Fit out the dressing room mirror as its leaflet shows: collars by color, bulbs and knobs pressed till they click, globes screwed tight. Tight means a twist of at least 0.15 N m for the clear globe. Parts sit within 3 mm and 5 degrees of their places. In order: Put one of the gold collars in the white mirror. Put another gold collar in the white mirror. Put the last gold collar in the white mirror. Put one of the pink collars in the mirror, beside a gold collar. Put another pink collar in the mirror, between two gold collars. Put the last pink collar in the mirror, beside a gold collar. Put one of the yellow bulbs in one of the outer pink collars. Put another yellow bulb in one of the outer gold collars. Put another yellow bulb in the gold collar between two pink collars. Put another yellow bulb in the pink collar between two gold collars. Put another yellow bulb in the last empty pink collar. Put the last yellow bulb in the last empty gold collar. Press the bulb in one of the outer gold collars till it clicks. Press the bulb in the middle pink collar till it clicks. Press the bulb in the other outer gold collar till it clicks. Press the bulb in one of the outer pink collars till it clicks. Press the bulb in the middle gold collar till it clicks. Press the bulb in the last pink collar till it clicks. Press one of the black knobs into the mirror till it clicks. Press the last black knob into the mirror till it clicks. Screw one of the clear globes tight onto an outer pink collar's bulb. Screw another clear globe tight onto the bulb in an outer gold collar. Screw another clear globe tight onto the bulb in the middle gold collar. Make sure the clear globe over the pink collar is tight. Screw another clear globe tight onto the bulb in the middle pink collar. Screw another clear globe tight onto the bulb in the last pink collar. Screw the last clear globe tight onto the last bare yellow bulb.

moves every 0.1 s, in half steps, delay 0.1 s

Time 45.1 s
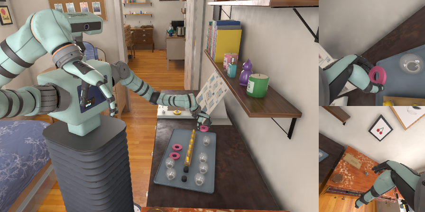C526 R456555366500600500588500452081t513490603i518589604m503590605e375552365 L556661517500600500404500471046t513492604i517433605m503434605e485635565

L478464628
L477474630500498500500
L478478631
L478480628502498501500
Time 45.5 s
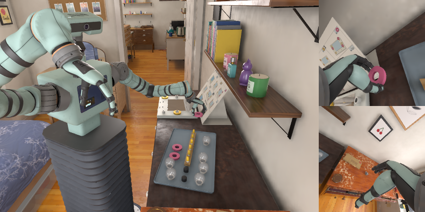C526 R456555366500600500588500452081t513490603i518589604m503590605e375552365 L551653544501600500404500471046t513492604i517433605m503434605e475630585

L477482618
L480482606
L486486579
L489490550
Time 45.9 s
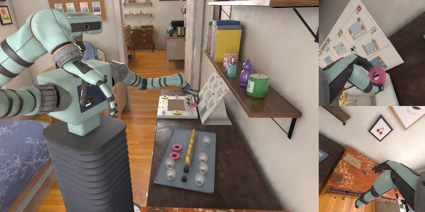C526 R456555366500600500588500452081t513490603i518589604m503590605e375552365 L547649570500600500404500470046t513492604i517433605m503434605e462623600

L494494525
hold
hold
L498496499
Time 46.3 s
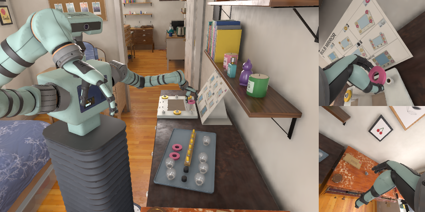C526 R456555366500600500588500452081t513490603i518589604m503590605e375552365 L546648577500600500405500470046t513492604i517433605m503434605e459622602

hold
Lt500482498
hold
L497498498
hold
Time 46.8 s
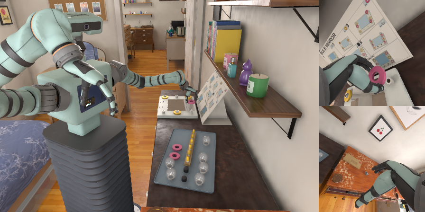C526 R456555366500600500588500452081t513490603i518589604m503590605e375552365 L546648577500600500405500470046t512492604i517433605m503434605e459622602

hold
hold
L499510502
L501528503
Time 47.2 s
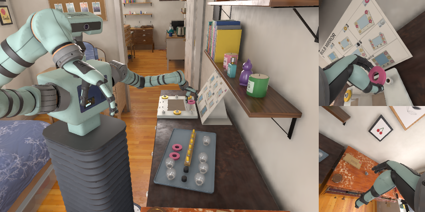C526 R456555366500600500588500452081t513490603i518589604m503590605e375552365 L546649576500600500405500470046t512492604i517433605m503434605e459622602

L501548503
L500560500
L500550500
L497536501
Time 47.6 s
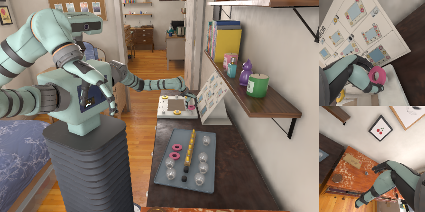C526 R456555366500600500588500452081t513490603i518589604m503590605e375552365 L546660577500600500405500470046t512492604i517433605m503434605e457626600

L497526501
L497520501
L497518501
L497516501
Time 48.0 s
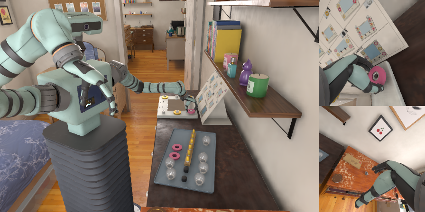C526 R456555366500600500588500452081t513490603i518589604m503590605e375552365 L546666577500600500405500470046t512492604i517433605m503434605e455629598

L498508499
hold
hold
L497496501500498500500t501486499i500509499m501504499
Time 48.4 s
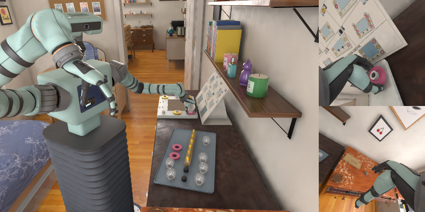C526 R456555366500600500588500452081t513490603i518589604m503590605e375552365 L546669577500600500405500470046t512492604i517433605m503434605e455630598

L497496501500496500500t500495500i500503500m500502500
Lt500501500i500499500m500499500
L498496499500498500500t500501500i500499500m500499500
L498496499500496500500t500502500i500498500m500498500
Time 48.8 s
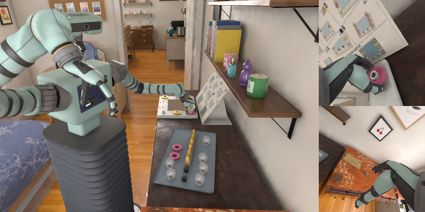C526 R456555366500600500588500452081t513490603i518589604m503590605e375552365 L546669577500600500405500468048t512493605i518432605m503433606e455630597

Lt500502500i500498500m500497500
L499494502t500505500i500494500m500493500
L499488502t500509500i500489500m500488500
L497472501t501513499i500485500m500484500
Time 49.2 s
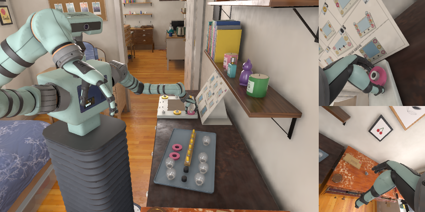C526 R456555366500600500588500452081t513490603i518589604m503590605e375552365 L546668577500600500406500467057t512497605i518427605m503428606e455631597

L494456494t501511499i500488500m500486500
L484450461500510500500i500492499
L473450426500522500500
L465468402500534500500
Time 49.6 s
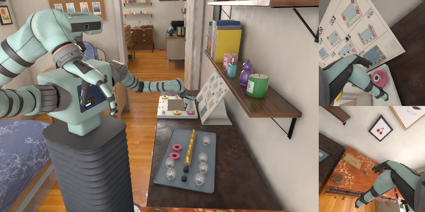C526 R456555366500600500588500452081t513490603i518589604m503590605e375552365 L544659571500600500404500472081t513509604i518413605m503413606e456629598

L462488388500544500500
L461498390499550502500
L461500397497552501500
L464502401497552501500
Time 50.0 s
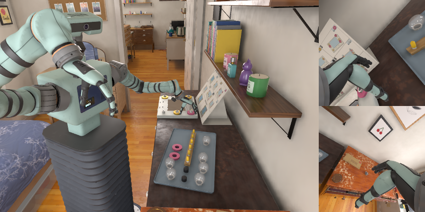C526 R456555366500600500588500452081t513490603i518589604m503590605e375552365 L537657550500600501400500500081t513509604i518412605m503412606e458629597

L466504405499552502500
L466502407499552502500
L466502407497552501500
L466502407497552501500e530512472
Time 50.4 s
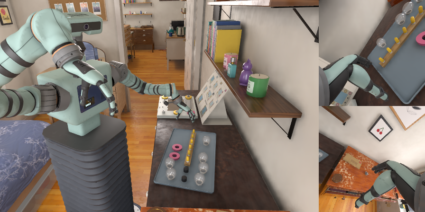C526 R456555366500600500588500452081t513490603i518589604m503590605e375552365 L530658529500600501408500538081t513509604i518412605m503412606e463630594

L466502405497552501500e535514463
L465502399499552502500e541514455
L462504395499552502500e543516447
L461508394497548501500
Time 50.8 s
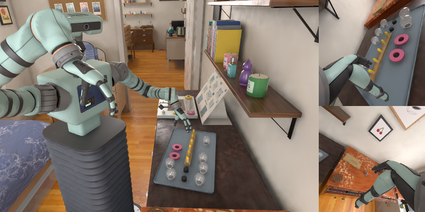C526 R456555366500600500588500452081t513490603i518589604m503590605e375552365 L522659505500600501432499574081t513509604i518412605m503412606e471632586

L464512401497540501500
L474516429497528501500
L484518459497518501500
L490510482
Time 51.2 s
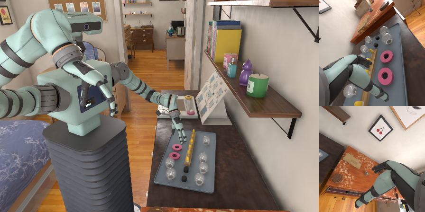C526 R456555366500600500588500452081t513490603i518589604m503590605e375552365 L515663487500600500454500589081t513509604i518412605m503412606e478636574

L496502495500502500500
hold
L499496502
L499498502t500494501i500503501m501501500
L499512502t500492501i500505501m501504500
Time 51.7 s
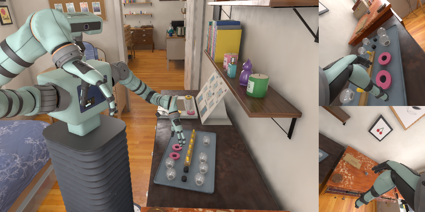C526 R456555366500600500588500452081t513490603i518589604m503590605e375552365 L515664485500600500456500590081t513509604i518412605m503412606e478637572

L501528503
L501534503t500495500i500504500m500504500
L499534502t500496500i500504500m500504500e481518493
L499526502t500496500m500504500
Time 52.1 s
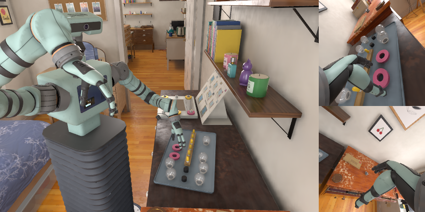C526 R456555366500600500588500452081t513490603i518589604m503590605e375552365 L515669485500600500456500590072t513501605i518417606m504416606e476639572

L497518501t500495500i500504500m500504500
L499510502i500503500m500504500
Lt500495500i500503500m500504500
Lt500496500i500503500m500504500
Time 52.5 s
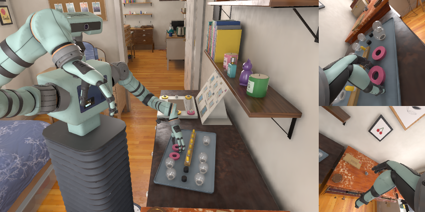C526 R456555366500600500588500452081t513490603i518589604m503590605e375552365 L515674485500600500456500590063t513496605i518422606m504421606e473641571

Lt500496500i500503500m500505500
Lt500496500i500503500m500505500
Lt500496500i500503500m500505500
Lt500496500i500503500m500505500
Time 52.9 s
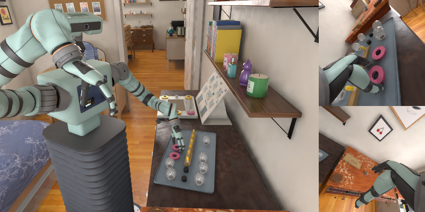C526 R456555366500600500588500452081t513490603i518589604m503590605e375552365 L515674485500600500456500590054t513492605i518425606m504426606e473641571

Lt500496500i500504500m500505500
Lt500501500m500500499
Lt500497500i500501500m500501500
Lt500490499i500504500m500503499
Lt500483498i500507500m500506499
Lt501483498i500509500
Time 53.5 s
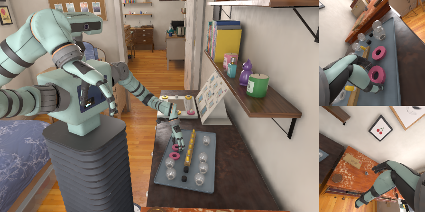C526 R456555366500600500588500452081t513490603i518589604m503590605e375552365 L515674485500600500456500590050t513490605i518428606m504429605e473641571

Lt501483497i500511499m500508499
L497494501
L497478501
L500458507i499510499
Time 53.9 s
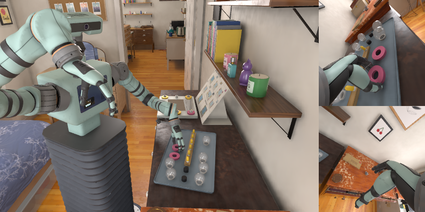C526 R456555366500600500588500452081t513490603i518589604m503590605e375552365 L515674485500600500456500590047t513489604i518429606m504430605e473641571

L507442530500494500500
L513436558500488500500
L517448589500478500500e484464566
L523466612499470502500e463466576
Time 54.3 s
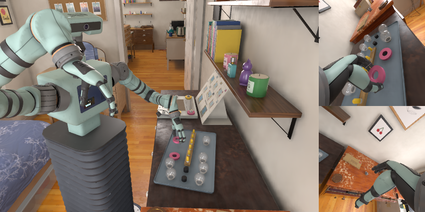C526 R456555366500600500588500452081t513490603i518589604m503590605e375552365 L517663492500600500452500588047t513489604i518429605m503430605e476635578

L524480622499466502500e451464578
L523486624500464500500e445466572
L522488625503460499500e440470561
L520490624503458499500e436474552
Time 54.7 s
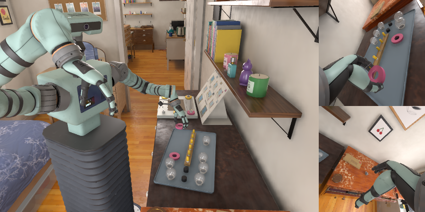C526 R456555366500600500588500452081t513490603i518589604m503590605e375552365 L522658517500600499432501573047t513489604i518429605m503430605e466627594

L518490625501456498500e436474545
L514490627502454501500e437480536
L511488628502452501500
L509488627503452499500
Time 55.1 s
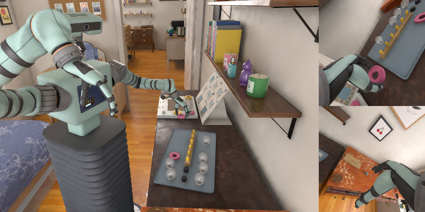C526 R456555366500600500588500452081t513490603i518589604m503590605e375552365 L526656545500600499412500547047t513489604i518429605m503430605e451622605

L507490627503452499500
L505490626501450498500
L502490627501450498500e460496508
L501490629502452501500e468496506
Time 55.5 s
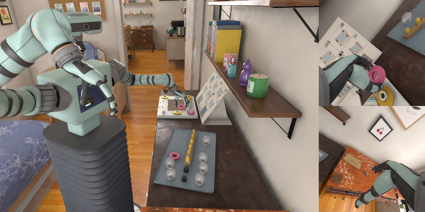C526 R456555366500600500588500452081t513490603i518589604m503590605e375552365 L528653572500600499401500513047t513489604i518429605m503430605e440619609

L498490629502454501500e475492506
L496488630503454499500e478492505
L494488629503456499500
L492490628503458499500
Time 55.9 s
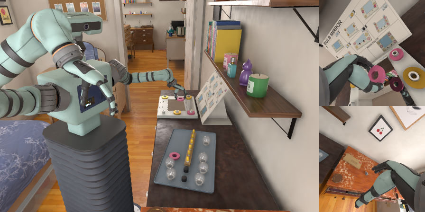C526 R456555366500600500588500452081t513490603i518589604m503590605e375552365 L529651600500600499402500478047t513489604i518429605m503430605e434617610

L490490627503460499500
L489490626502462501500
L490490617502468501500
L489490602503474499500
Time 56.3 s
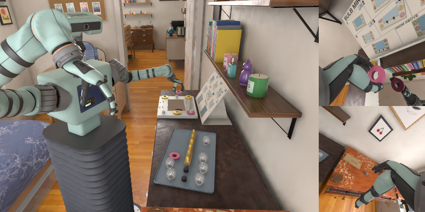C526 R456555366500600500588500452081t513490603i518589604m503590605e375552365 L528649627500600499413499450047t513489604i518429605m503430605e434614612

L489492576503482499500
L493494548503490499500
L495496523503494499500
L496496507
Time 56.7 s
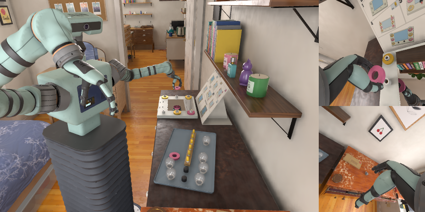C526 R456555366500600500588500452081t513490603i518589604m503590605e375552365 L526648644500600499421500439047t513489604i518429605m503430605e436612613

hold
hold
L497512501
L496530500
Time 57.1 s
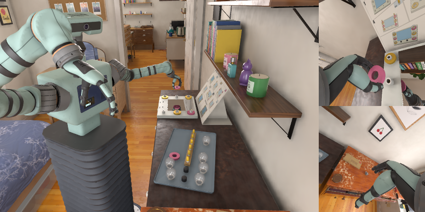C526 R456555366500600500588500452081t513490603i518589604m503590605e375552365 L526648645500600500421500438047t513489604i518429605m503430605e436612613

L496548500
L497558498
L498550499
L498536499
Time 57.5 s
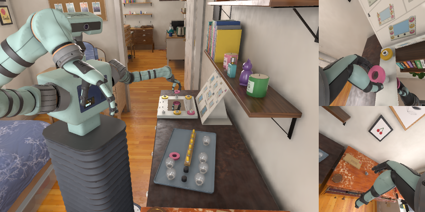C526 R456555366500600500588500452081t513490603i518589604m503590605e375552365 L526659645500600500421500438047t513489604i518429605m503430605e436617610

L496526500
L497520501
L498518499
L498514499
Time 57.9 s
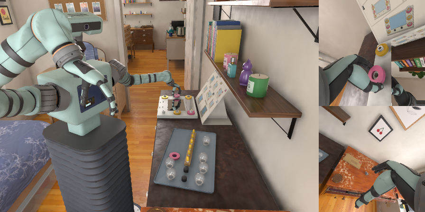C526 R456555366500600500588500452081t513490603i518589604m503590605e375552365 L526666645500600500421500438047t513489604i518429605m503430605e437620608

L497508501
hold
hold
Lt501487499i499508500m501505499
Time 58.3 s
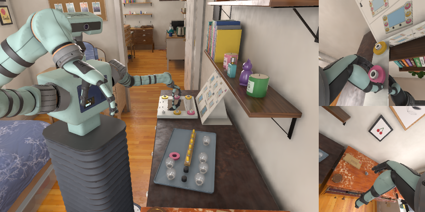C526 R456555366500600500588500452081t513490603i518589604m503590605e375552365 L526669645500600500421500438047t513489604i518429605m503430605e437621608

L498496499500498500500t500496500i500503500m500502500
L498496499500496500500t500501500i500499500m500499500
L497496501500496500500t500501500i500499500m500499500
L497496501500496500500t500501500i500498500m500498500
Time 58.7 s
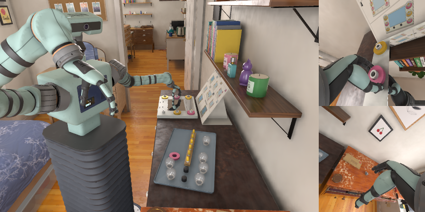C526 R456555366500600500588500452081t513490603i518589604m503590605e375552365 L526669645500600500423500437050t513491604i518428605m503429605e437622608

Lt500502500i500497500m500497500
L498494499t500507500i500494500m500494500
L498488499t500512500i500490500m500490500
L500472500t500516499i500487499m500486500
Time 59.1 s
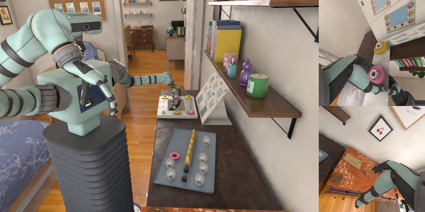C526 R456555366500600500588500452081t513490603i518589604m503590605e375552365 L526668645500600500424500436058t513495605i518423606m503425605e437622608

L499456494
L493448462500506500500
L491448428500514500500
L489464398500524500500
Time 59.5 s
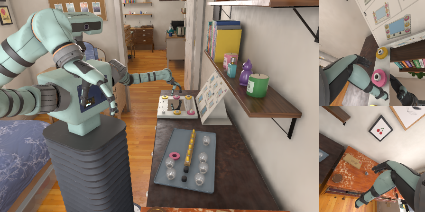C526 R456555366500600500588500452081t513490603i518589604m503590605e375552365 L525659640500600501421501438081t513508604i518412605m503413606e435619609

L487482378499532502500e470510495
L488492369497538501500
L488498369497540501500
L488500369497544501500
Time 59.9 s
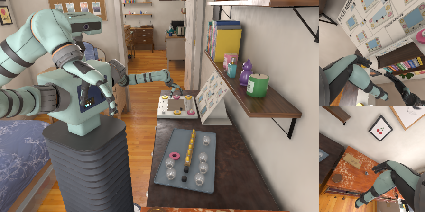C526 R456555366500600500588500452081t513490603i518589604m503590605e375552365 L523656617500600501410501456081t513509604i518412604m503412605e428620609

L487500368497546501500
L486498370497548501500
L487498371497550501500
L489500372497552501500
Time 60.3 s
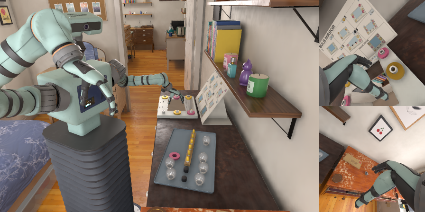C526 R456555366500600500588500452081t513490603i518589604m503590605e375552365 L520656585501600501400501493081t513509604i518412604m503412605e428621608

L490500375497552501500e537508495
L487498378499550502500e545510493
L487498378499550502500e555508492
L489498377497550501500e564508489
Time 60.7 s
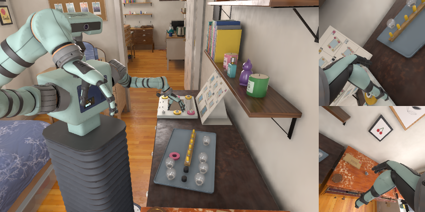C526 R456555366500600500588500452081t513490603i518589604m503590605e375552365 L518657557500600501405500530081t513509604i518412604m503412605e435622607

L489498377497552501500e571510481
L489498377497552501500e579512472
L488496374497550501500e586516462
L486496373497550501500e589520450
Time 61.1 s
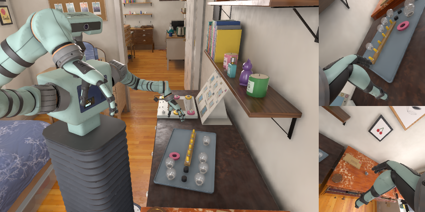C526 R456555366500600500588500452081t513490603i518589604m503590605e375552365 L516657530500600501423500564081t513509604i518412604m503412605e451625603

L487498371497550501500e589524435
L488498369497548501500e587526423
L488496369497546501500e581526410
L487498371497542501500e573526400
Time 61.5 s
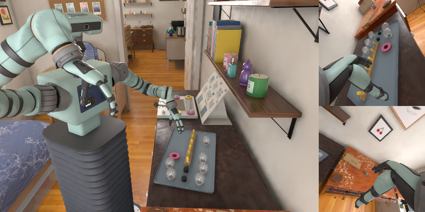C526 R456555366500600500588500452081t513490603i518589604m503590605e375552365 L513657502500600501451499587081t513509604i518412604m503412605e471629589

L486502373497540501500e563524393
L488510381498534499500e547522397
L490516396498528499500e530520405
L492522431498520499500
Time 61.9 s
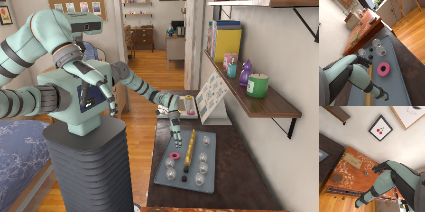C526 R456555366500600500588500452081t513490603i518589604m503590605e375552365 L511660475500600501476499597081t513509604i518412604m503412605e484635567

L494524465498512499500
L496514488
hold
L499498502
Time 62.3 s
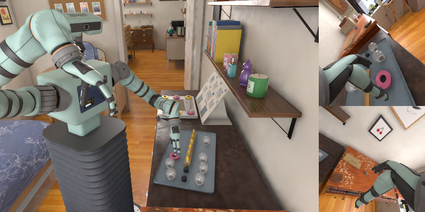C526 R456555366500600500588500452081t513490603i518589604m503590605e375552365 L510664468500600501484499599081t513509604i518412604m503412605e486637558

hold
hold
hold
hold
L501498503
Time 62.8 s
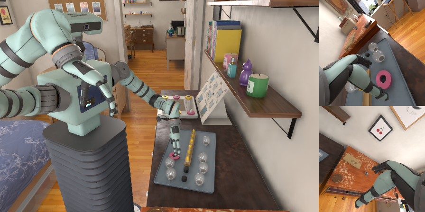C526 R456555366500600500588500452081t513490603i518589604m503590605e375552365 L510664467500600500484500599081t513509604i518412604m503412605e485637558

hold
hold
hold
L499512502t500492501i500507501m500504500
L499528502
